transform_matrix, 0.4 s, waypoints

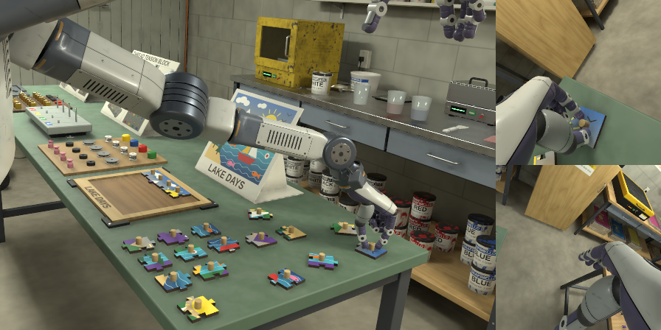R 607 -14 469, 0 0 -100, 100 0 0, 96, tips 15 -12 123, 21 106 124, 4 106 125, -13 107 122, -28 104 102. L 776 259 21, 0 -1 -100, -99 17 -1, 6, tips 15 -31 124, 16 -60 126, 7 -44 74, -10 -40 66, -22 -39 59. Camera 247 -568 478, 27 91 -31, 96 -26 7
right matrix: 0.000 1.000 -0.001 0.607 1.000 0.000 0.000 -0.014 0.000 -0.001 -1.000 0.469; gripper: 0.096; thumb: 0.015 -0.012 0.123; index: 0.021 0.106 0.124; middle: 0.004 0.106 0.125; ring: -0.013 0.107 0.122; little: -0.028 0.104 0.102
left matrix: -0.172 -0.985 0.005 0.776 -0.985 0.172 -0.006 0.259 0.005 -0.006 -1.000 0.021; gripper: 0.006; thumb: 0.015 -0.031 0.124; index: 0.016 -0.060 0.126; middle: 0.007 -0.044 0.074; ring: -0.010 -0.040 0.066; little: -0.022 -0.039 0.059

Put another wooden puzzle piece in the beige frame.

right matrix: 0.000 1.000 -0.001 0.607 1.000 0.000 0.000 -0.013 0.000 -0.001 -1.000 0.469
left matrix: -0.171 -0.985 -0.002 0.775 -0.985 0.171 0.001 0.260 0.000 0.002 -1.000 0.020; gripper: 0.000; thumb: 0.015 -0.035 0.124; index: 0.017 -0.051 0.124; middle: 0.007 -0.044 0.075
